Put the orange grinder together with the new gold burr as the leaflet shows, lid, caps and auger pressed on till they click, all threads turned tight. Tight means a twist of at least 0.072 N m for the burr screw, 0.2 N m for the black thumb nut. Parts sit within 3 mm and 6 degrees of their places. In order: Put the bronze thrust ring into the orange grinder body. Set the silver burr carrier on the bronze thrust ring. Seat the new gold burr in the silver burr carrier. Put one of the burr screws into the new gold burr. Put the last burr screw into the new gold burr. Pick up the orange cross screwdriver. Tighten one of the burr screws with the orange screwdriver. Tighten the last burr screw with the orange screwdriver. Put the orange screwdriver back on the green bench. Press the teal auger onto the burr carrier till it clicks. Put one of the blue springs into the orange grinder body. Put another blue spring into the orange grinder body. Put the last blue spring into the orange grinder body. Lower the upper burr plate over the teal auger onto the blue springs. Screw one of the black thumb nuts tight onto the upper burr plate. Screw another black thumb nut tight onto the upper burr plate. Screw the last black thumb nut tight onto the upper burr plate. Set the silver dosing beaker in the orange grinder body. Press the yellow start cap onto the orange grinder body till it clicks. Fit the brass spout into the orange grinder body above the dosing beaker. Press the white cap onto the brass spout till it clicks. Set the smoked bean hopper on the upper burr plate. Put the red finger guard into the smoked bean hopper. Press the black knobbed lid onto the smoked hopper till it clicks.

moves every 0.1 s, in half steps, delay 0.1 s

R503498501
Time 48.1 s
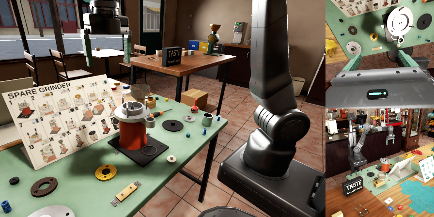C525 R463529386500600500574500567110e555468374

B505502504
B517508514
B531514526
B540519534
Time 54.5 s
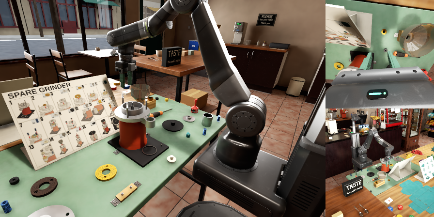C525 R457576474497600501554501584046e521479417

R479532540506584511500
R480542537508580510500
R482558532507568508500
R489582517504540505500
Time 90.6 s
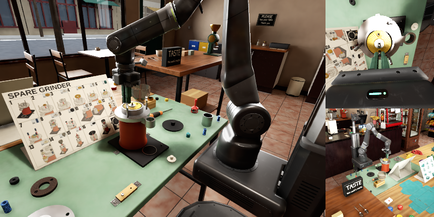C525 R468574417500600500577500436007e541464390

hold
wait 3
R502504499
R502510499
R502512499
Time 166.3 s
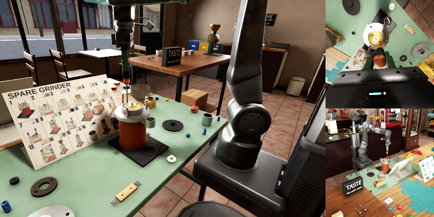C525 R469540417500600500505500400031e554460388

R502486499498446501500
R503492501500408500500
R503496503500392500500
R501498502500388500500
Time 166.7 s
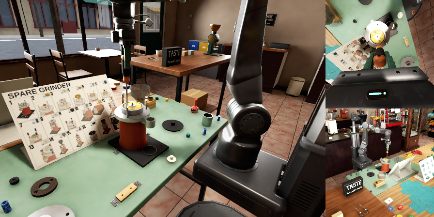C525 R469537417500600500553500415031e555460388

R501500502500388500500
R501500502500390500500
R501498502500390500500
R501498502500388500500
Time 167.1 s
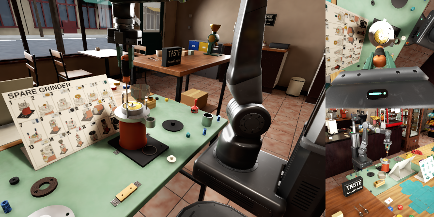C525 R469538417500600500599500483031e554460388

R501498502500388500500
R500498500500388500500
R500498500500388500500
R502500499500388500500
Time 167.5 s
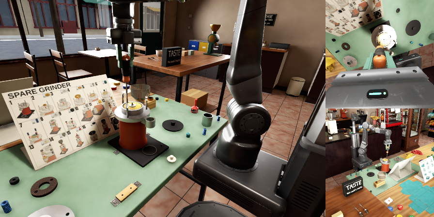C525 R468537418500600500577500564031e554460388

R502500499500390500500
R499498498500390500500
R499498498500388500500
R502498499500388500500
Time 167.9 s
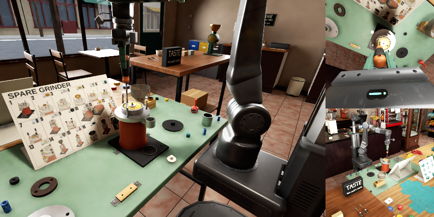C525 R468538417500600500492500600031e554460388

R502498499500388500500
R502498499500388500500
R501498497500388500500
R503498497500388500500
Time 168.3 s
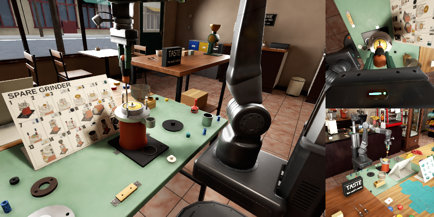C525 R468538417500600500427500568031e554460388

R504498499501388502500
R504500499501396502500
R504504499500436500500
R502508499
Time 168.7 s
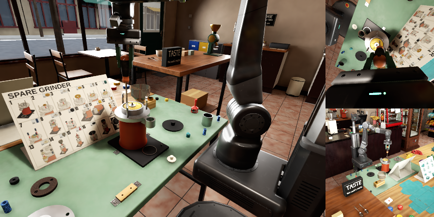C525 R468538417500600500400500496031e554460387

R501510502
R503508501500508500500
R501504502500546500500
R501500502501590502500
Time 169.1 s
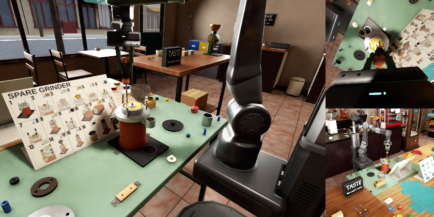C525 R468540417500600500400500500031e553460388

R501502502501610502500
R501502502501612502500
R501502502500612500500
R501502502500614500500
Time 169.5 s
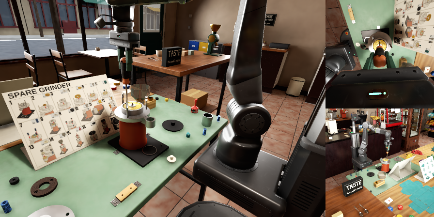C525 R468540417500600500432500573031e554460388

R501502502500614500500
R503502503500612500500
R503502503500612500500
R503502501500614500500
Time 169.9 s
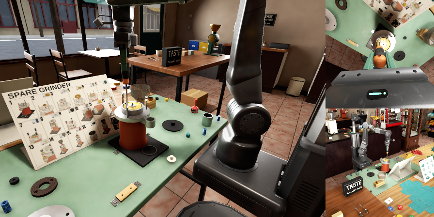C525 R468540417500600500511500599031e553460388

R503502501500614500500
R504502500500612500500
R504502500500612500500
R504502500500612500500
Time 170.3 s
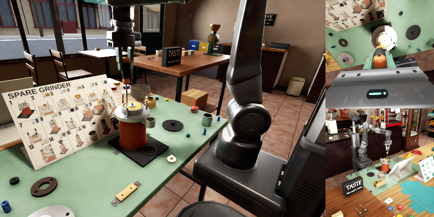C525 R468540417500600500583500556031e554460388

R504502500500612500500
R504502499500614500500
R504502499500614500500
R504502499498612501500
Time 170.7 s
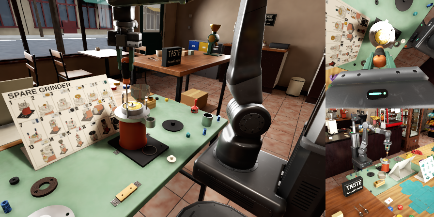C525 R469540417500600501593500463031e554460388

R504502499498612501500
R502502499500614500500
R501502497500614500500
R501502497500604500500
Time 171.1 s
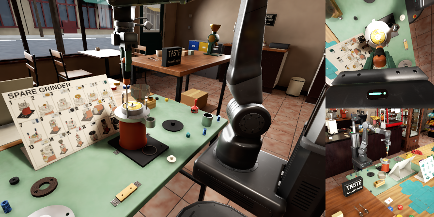C525 R469540417500600500542500409031e554460388

R502502499500564500500
R502502499498522501500
hold
R502502499500500500500
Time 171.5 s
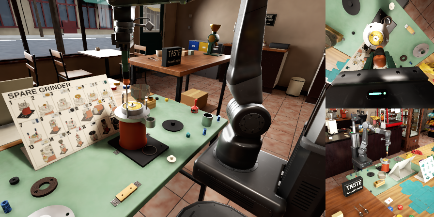C525 R469540417500600500504500400031e554460388

hold
hold
R500494500500492500500
R500486500500480500500
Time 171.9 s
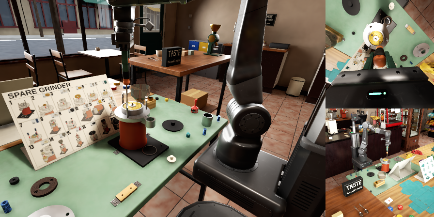C525 R469540417500600500504500400031e554460388

R503488501498444501500
R503492503500408500500
R503496501500392500500
R503498501500388500500
